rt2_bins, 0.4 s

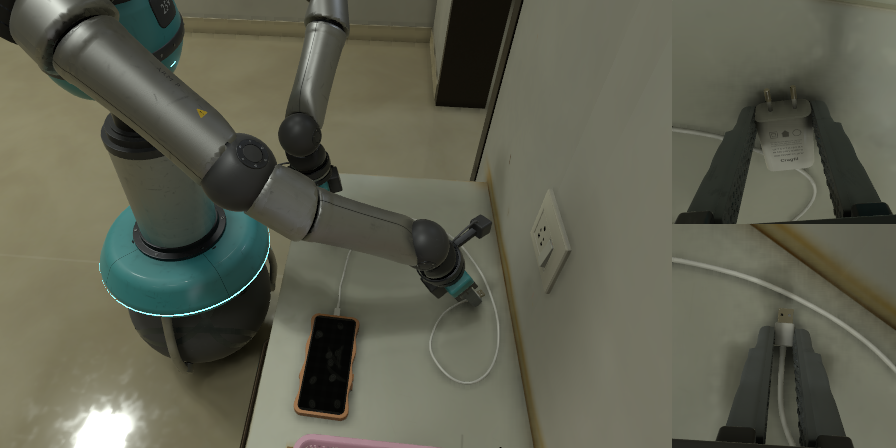R 582 -171 15, 47 29 -84, 53 -85 1, 14. L 329 -32 17, 22 6 -97, -22 97 1, 41. Camera 399 -702 714, -7 69 -72, 100 9 0

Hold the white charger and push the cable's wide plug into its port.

0 128 129 139 128 128 130 255 128 128 128 128 128 128 155
